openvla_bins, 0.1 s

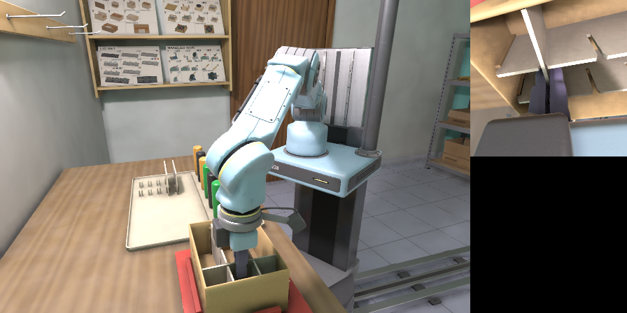R 9 189 497, 1 94 33, -28 -32 91, 2. Camera 427, -2 -94 -33

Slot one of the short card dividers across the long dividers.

128 128 128 128 128 128 49
